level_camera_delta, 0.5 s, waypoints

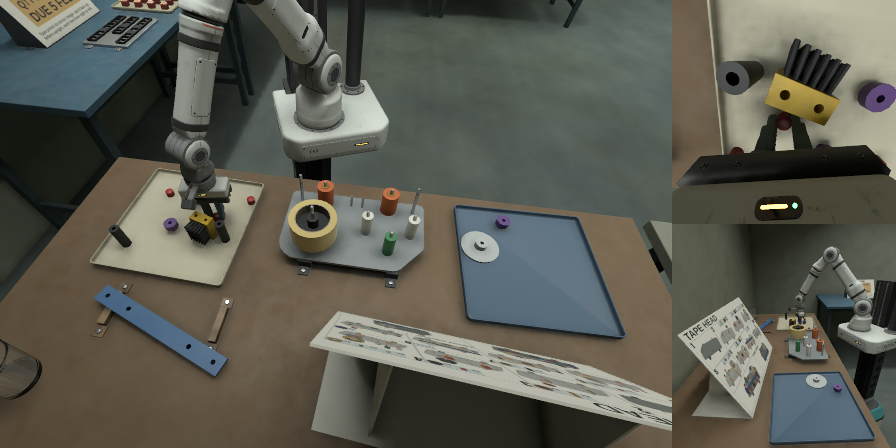R -308 699 560, 0 100 0, -100 0 -5, 19. Base. Camera 721, 1 79 61, 100 -2 0

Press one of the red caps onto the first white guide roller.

R527422495500500500481 B500500500
